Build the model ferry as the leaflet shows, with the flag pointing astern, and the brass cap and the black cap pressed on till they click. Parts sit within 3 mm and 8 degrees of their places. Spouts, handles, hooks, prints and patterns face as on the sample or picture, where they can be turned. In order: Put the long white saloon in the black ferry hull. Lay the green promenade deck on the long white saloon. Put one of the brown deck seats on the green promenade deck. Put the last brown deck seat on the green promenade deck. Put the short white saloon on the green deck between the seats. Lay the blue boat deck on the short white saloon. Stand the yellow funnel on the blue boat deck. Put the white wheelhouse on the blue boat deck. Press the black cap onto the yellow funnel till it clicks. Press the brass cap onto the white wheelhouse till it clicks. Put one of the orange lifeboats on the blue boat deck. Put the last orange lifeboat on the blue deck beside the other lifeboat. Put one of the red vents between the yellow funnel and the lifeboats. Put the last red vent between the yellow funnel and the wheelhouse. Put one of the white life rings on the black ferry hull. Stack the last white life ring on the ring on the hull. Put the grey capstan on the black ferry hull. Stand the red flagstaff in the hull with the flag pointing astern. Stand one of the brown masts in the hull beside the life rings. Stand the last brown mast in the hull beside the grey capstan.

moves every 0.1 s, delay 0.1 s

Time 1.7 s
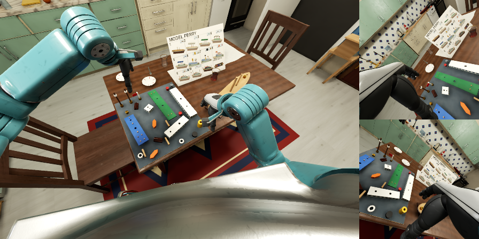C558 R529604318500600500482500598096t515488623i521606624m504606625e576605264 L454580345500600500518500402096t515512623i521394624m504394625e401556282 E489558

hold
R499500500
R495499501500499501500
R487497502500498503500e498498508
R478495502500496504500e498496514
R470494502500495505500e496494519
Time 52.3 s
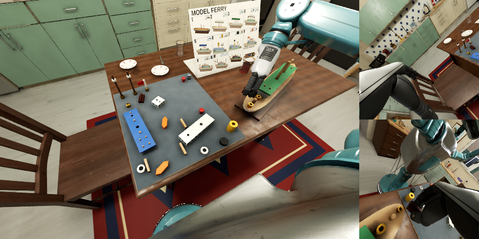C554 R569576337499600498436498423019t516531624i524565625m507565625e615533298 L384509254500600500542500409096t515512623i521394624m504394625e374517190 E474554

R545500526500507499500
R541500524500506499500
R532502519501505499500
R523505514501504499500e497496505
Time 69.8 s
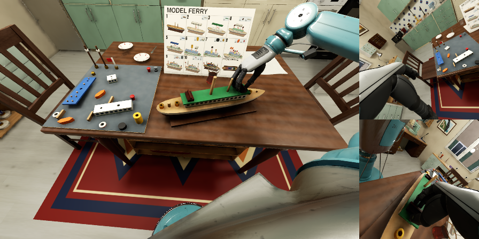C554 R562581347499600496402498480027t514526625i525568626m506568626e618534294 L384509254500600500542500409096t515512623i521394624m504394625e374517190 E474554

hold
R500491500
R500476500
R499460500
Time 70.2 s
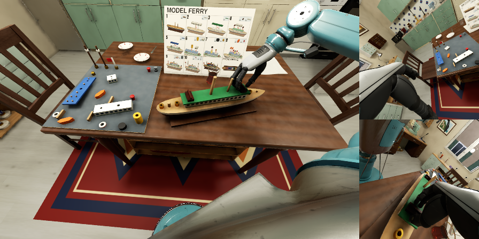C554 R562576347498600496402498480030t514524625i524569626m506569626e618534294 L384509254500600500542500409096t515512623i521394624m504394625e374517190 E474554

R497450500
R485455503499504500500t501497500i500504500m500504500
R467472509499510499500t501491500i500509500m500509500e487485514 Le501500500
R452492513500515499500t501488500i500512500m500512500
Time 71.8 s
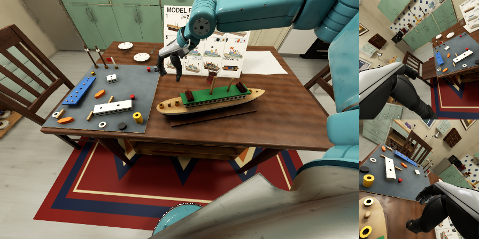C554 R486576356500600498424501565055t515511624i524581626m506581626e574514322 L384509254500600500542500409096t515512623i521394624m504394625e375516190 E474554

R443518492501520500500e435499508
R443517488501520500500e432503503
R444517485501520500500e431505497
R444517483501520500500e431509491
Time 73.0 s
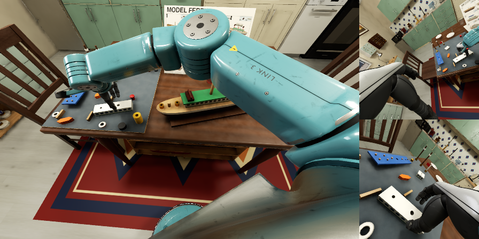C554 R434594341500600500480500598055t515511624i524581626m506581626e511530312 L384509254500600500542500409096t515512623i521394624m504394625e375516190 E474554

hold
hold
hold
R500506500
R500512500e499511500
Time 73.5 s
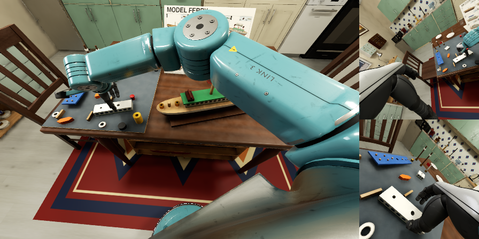C554 R434595341500600500480500598055t515511624i524581626m506581626e511530312 L384509254500600500542500409096t515512623i521394624m504394625e375516190 E474554

R500514500e498513500
R500512500t500504500i500497499m500497499e500514501
R500511500t500506500i500495499m500495499e500513501
R500509500i500495500m500495500e501511501
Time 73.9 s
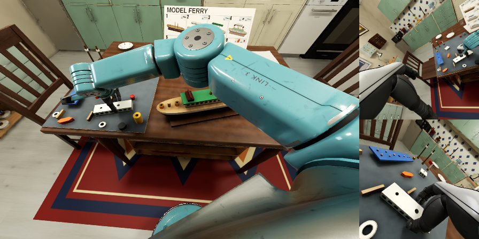C554 R434600341500600500480500598052t515513624i524580625m506580625e511534312 L384509254500600500542500409096t515512623i521394624m504394625e375516190 E474554

R500505500t500505500i500495500m500496500
Rt500504500i500496500m500496500
Ri500495500m500495500
Rt500499500i500501500
Rt500506500i500498500m500498500
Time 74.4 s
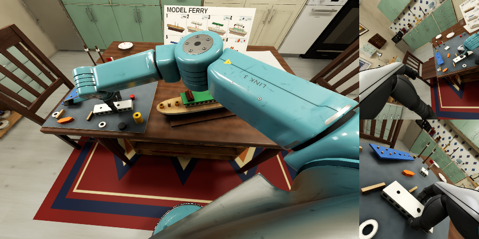C554 R434601341500600500480500598041t515517624i524574625m506574625e511537312 L384509254500600500542500409096t515512623i521394624m504394625e375516190 E474554

Rt501519497i499492499m500494498
Rt502531492i499486497m500488496
Rt503532490i498485496m499486495
Rt503533489i498482495m499483494
Rt503532490
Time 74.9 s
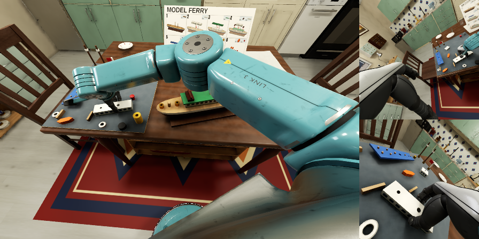C554 R434601341500600500480500598038t515521624i524574625m506574625e511537312 L384509254500600500542500409096t515512623i521394624m504394625e375516190 E474554

hold
R501493500
R502479500500498500500e507498505
R505470500500493500500e516499511
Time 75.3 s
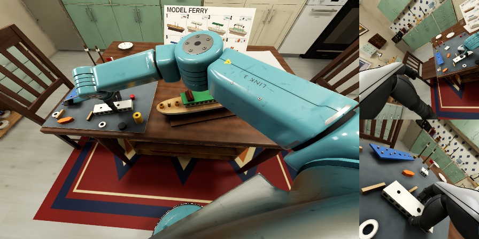C554 R434601341500600500480500598038t515520624i523573625m506573625e511537313 L384509254500600500542500409096t515512623i521394624m504394625e375516190 E474554

R510471500500487500500e522496515
R513475501500482500500
R514476501500480500500
R515477500500479500500
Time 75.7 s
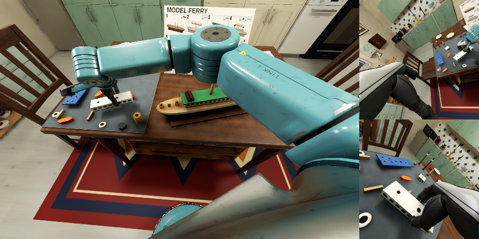C554 R438589341500600500464500593038t515520624i523573625m506573625e520535318 L384509254500600500542500409096t515512623i521394624m504394625e375516190 E474554

R514477500500479500500
R514477500500480500500
R514476500500480500500
R515477500500480500500
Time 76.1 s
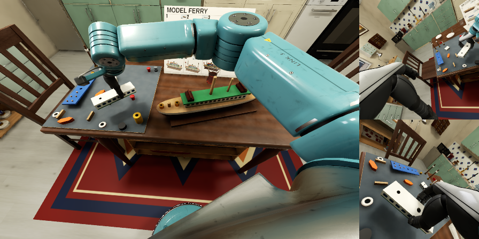C554 R444579341500600501435499576038t515520624i523573625m506573625e536530324 L384509254500600500542500409096t515512623i521394624m504394625e375516190 E474554

R515477500500480500500
R515477500499480499500e522491504
R514477500499479499500e520492503
R514477500500479500500e518494502
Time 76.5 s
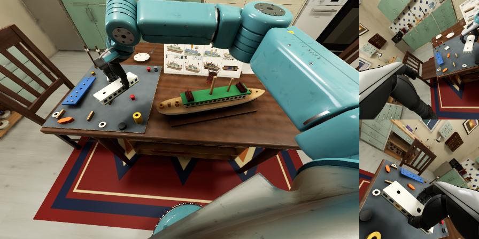C554 R451569341500600500416500554038t515520624i523573625m506573625e545527326 L384509254500600500542500409096t515512623i521394624m504394625e374516190 E474554

R515477500500480500500e516497502
R517478500500480500500e517496501
R518481501500479500500
R519481501500479500500
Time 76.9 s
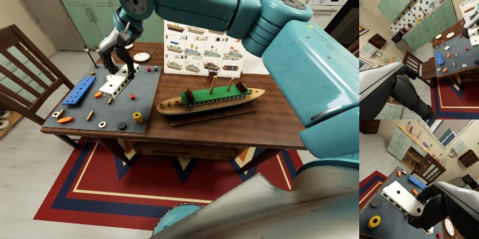C554 R456561340500600501405500531038t515520624i523573625m506573625e550525326 L384509254500600500542500409096t515512623i521394624m504394625e375516190 E474554

R521483500500480499500
R523485500500480499500
R524487500500479500500
R525489500500479500500
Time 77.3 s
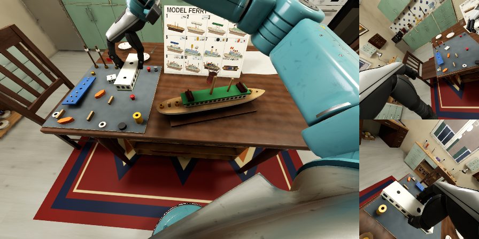C554 R466553341500600501400500498038t515520624i523573625m506573625e557526326 L384509254500600500542500409096t515512623i521394624m504394625e375516190 E474554

R525490500500480499500
R526493500500480499500
R526495500500479500500
R527497501499479500500
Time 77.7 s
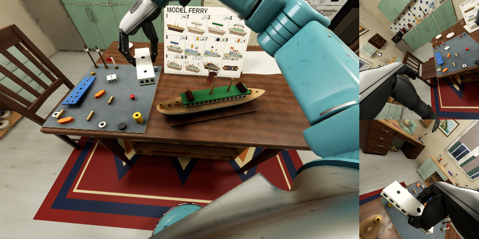C554 R477549340499600501405500469038t515520624i523573625m506573625e561528327 L384509254500600500542500409096t515512623i521394624m504394625e375516190 E474554

R527498501499480499500
R527499500500480499500e505499500
R526500500500480499500e506496499
R527500500500480500500e507496499
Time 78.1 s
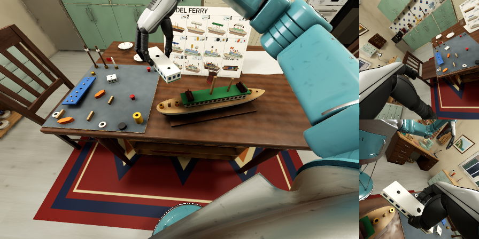C554 R488549340499600500418500443038t515520624i523573625m506573625e563528326 L384509254500600500542500409096t515512623i521394624m504394625e375516190 E474554

R527500500500480500500
R527501500500479500500
R527502500500479499500
R527503500500480499500
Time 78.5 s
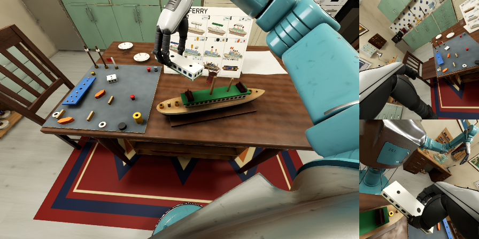C554 R499549340499600500439499421038t515520624i523573625m506573625e565528326 L384509254500600500542500409096t515512623i521394624m504394625e375516190 E474554

R526503500500480499500e507496498
R526504500500480500500e509491498
R526504500500480500500e509488498
R527505500500479499500e509488497
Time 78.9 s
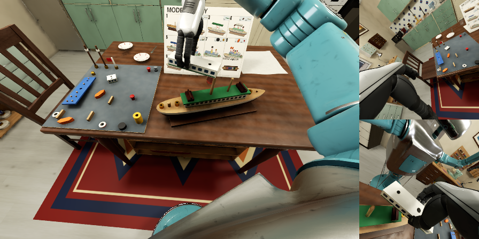C554 R510551340499600500464500407038t515520624i523573625m506573625e569526325 L384509254500600500542500409096t515512623i521394624m504394625e375516190 E474554

R527506500500479499500e512482494
R526507500500480500500e512476493
R526507500500480500500t502533489i499483496e512474491
R525506500500481500500e509475492
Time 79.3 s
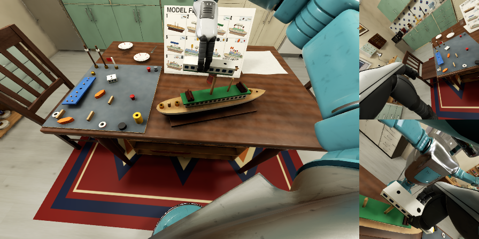C554 R521553340499600500492500400038t515520624i523573625m506573625e574517323 L384509254500600500542500409096t515512623i521394624m504394625e375516190 E474554

R523506500500482500500e506478492 Le500500500
R519506500500485499500e504485494
R513508500500489499500e503494497
R507507500500494500500e502498499
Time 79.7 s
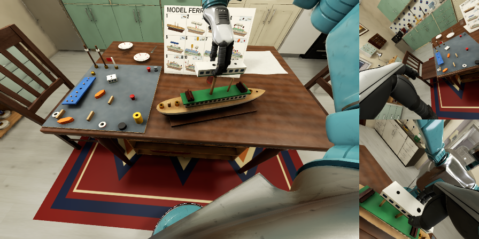C554 R530556340499600500516500401038t515520624i524573625m506573625e576511320 L384509254500600500542500409096t515512623i521394624m504394625e375516190 E474554

R503504500e502501500
hold
hold
hold
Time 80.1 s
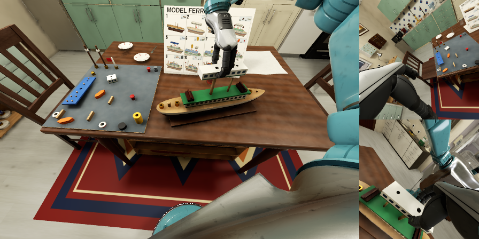C554 R531558340499600499520500402038t515520624i524573625m506573625e577511320 L384509254500600500542500409096t515512623i521394624m504394625e374516190 E474554

hold
R501501500501500498500
R501502500502500497500
R501504500
R500506500
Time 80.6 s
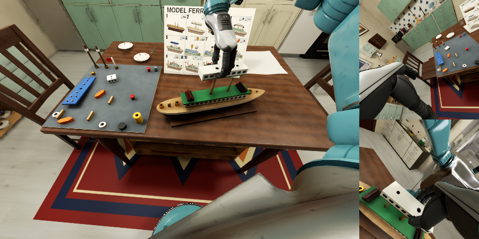C554 R532558340501600501520501402038t515520624i524573625m506573625e576511320 L384509254500600500542500409096t515512623i521394624m504394625e375516190 E474554

R500509500
R500510500
R500512500
R500515500
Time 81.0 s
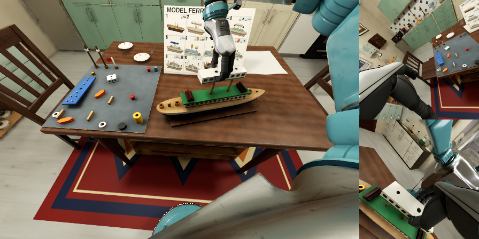C554 R532562340502600501520501402038t515520624i524573625m506573625e577513321 L384509254500600500542500409096t515512623i521394624m504394625e375516190 E474554

R500522500
R500527500e501508502
R500528500
R500524500
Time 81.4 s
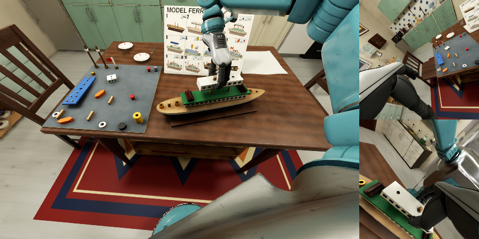C554 R532572340502600501519501402038t515520624i524573625m506573625e577517322 L384509254500600500542500409096t515512623i521394624m504394625e375516190 E474554

R500519500t504533489
R500513500
R500506500
hold
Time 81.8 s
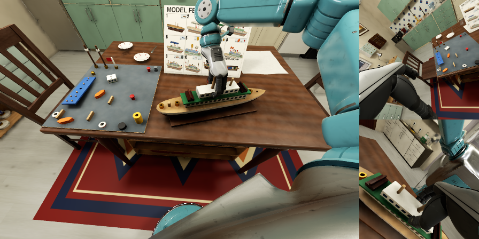C554 R532579340502600501519501402038t515520624i524573625m506573625e577519322 L384509254500600500542500409096t515512623i521394624m504394625e375516190 E474554

hold
R500500500t501517497i499491499m500491498
Rt499500500i500499500m500499500
Rt500499500i500501500m500501500
Rt500499500i500502500m500502500
Rt500499500i500502500m500502500
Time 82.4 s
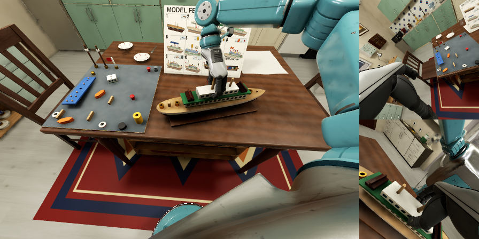C554 R532579340502600501519501402041t515518625i524574626m506574625e577520322 L384509254500600500542500409096t515512623i521394624m504394625e375516190 E474554

Rt500498500i500503500m500503500
Rt500495500i500505500m500505500
Rt500496500i500503500m500503500
Rt500498500m500501500
hold
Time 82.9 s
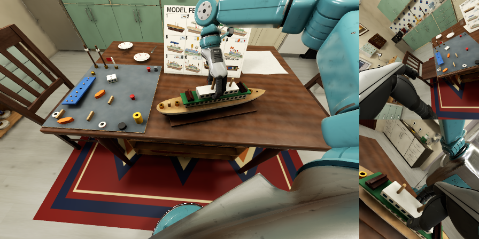C554 R532579340502600501519501402050t515514625i524579626m507579625e577519322 L384509254500600500542500409096t515512623i521394624m504394625e375516190 E474554

R500492500t500501500
R500479500
R498465500500501500500t500495500i499505500m500505500e499484496
R496457499500502500500t500490500i499510500m500510500e495480497
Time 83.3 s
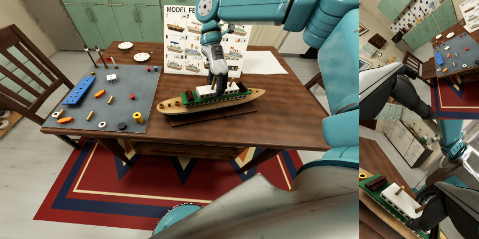C554 R532573340502600501519501402050t515514625i524579626m507579625e577516321 L384509254500600500542500409096t515512623i521394624m504394625e375516190 E474554

R485463496500506500500e490482497
R470481492500512500500i500505500e484490501
R459494490500517499500e480495503
R456499489500519500500e479498504
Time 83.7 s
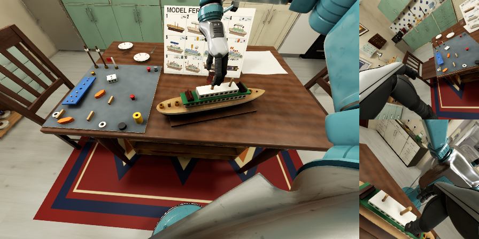C554 R526561338502600501511501401068t515505625i523588626m507588625e574512321 L384509254500600500542500409096t515512623i521394624m504394625e374516190 E474554

R456499489500519501500e480496502
R456500489500519501500
R456499489500519500500
R456499489500519500500e482506503
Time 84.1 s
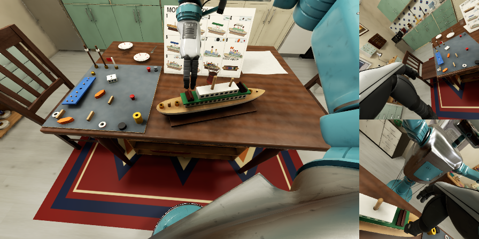C554 R505561333503600501480501402069t515504625i524589626m507589625e563510322 L384509254500600500542500409096t515512623i521394624m504394625e375516190 E474554

R458500489500518501500e483510505
R461500490500517501500e486510504
R467499492500515501500e488509503
R473499493500512501500e490507502
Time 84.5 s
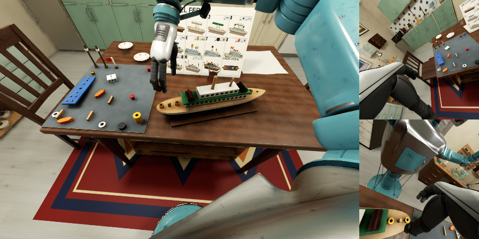C554 R488560329503600500456501410069t515504625i524589626m507589625e557513324 L384508253500600500542500409096t515512623i521394624m504394625e375516190 E474554

R482499496500508501500
R492500498
hold
R500500500
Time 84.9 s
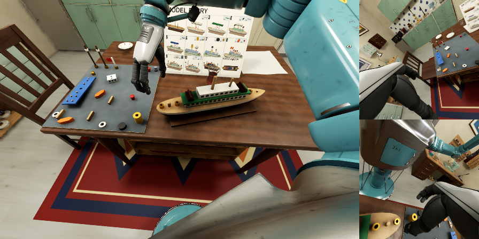C554 R482560328502600500448501415069t515504625i524589626m507589625e555515324 L384509254500600500542500409096t515512623i521394624m504394625e375516190 E474554

hold
hold
B502504498
B504510494
B508517490
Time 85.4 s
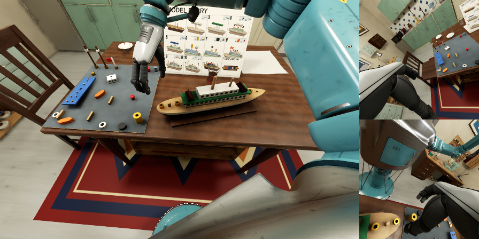C554 R481560328502600500448501415069t515504625i524589626m507589625e555515324 L384509254500600500542500409096t515512623i521394624m504394625e375516190 E474554

B511524486
B514531483
B516537479
B519542476
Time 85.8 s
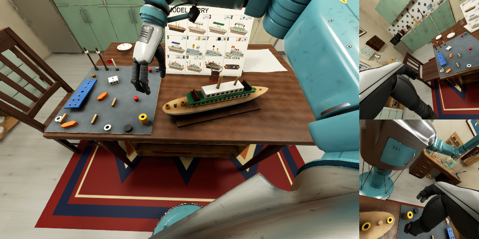C554 R481560328502600500448501415069t515504625i524589626m507589625e556515324 L384509254500600500542500409096t515512623i521394624m504394625e377516189 E474554

B522547473
B525551470
B526555467
B528558466
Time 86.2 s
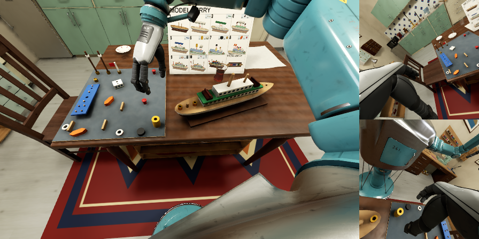C554 R482560328502600500448501415069t515504625i524589626m507589625e555515324 L384509254500600500542500409096t515512623i521394624m504394625e375516190 E474554

B529561465
B530563464
B530564462
B530564462
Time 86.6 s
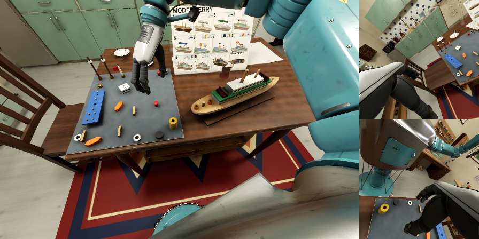C554 R482560328502600500448501415069t515504625i524589626m507589625e557515325 L384509254500600500542500409096t515512623i521394624m504394625e379516188 E474554

B530563463
B530562464
B529560465
B528557466
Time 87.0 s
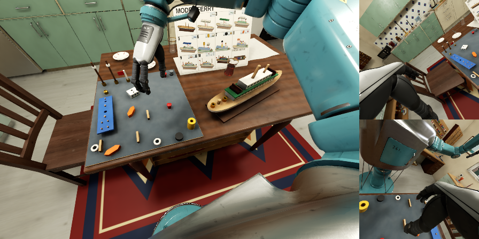C554 R482560328502600500448501415069t515504625i524589626m507589625e557515325 L384509254500600500542500409096t515512623i521394624m504394625e378516188 E474554

B526554468
B523550471
B521546474
B519541476
